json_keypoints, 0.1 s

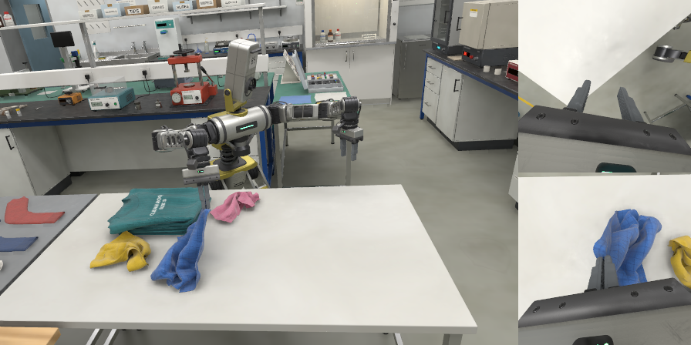R 579 -472 997, 33 -17 -93, -44 -90 0, 2. L 574 178 963, 0 -1 -100, -99 10 0, 50. Base. Camera 1534 -889 1571, -76 50 -42, 58 81 -8
{"right": {"points": [539.2, -451.9, 1108.6, 583.9, -461.8, 997.0, 574.0, -481.9, 997.1]}, "left": {"points": [574.5, 178.8, 1082.6, 539.8, 181.7, 962.6, 609.1, 174.7, 962.6]}, "base": [0.0, 0.0, 0.000]}

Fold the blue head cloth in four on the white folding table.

{"right": {"points": [539.3, -451.9, 1108.6, 584.0, -461.4, 997.0, 573.9, -482.1, 997.1]}, "left": {"points": [574.5, 178.9, 1082.5, 539.8, 181.7, 962.5, 609.1, 174.8, 962.6]}}
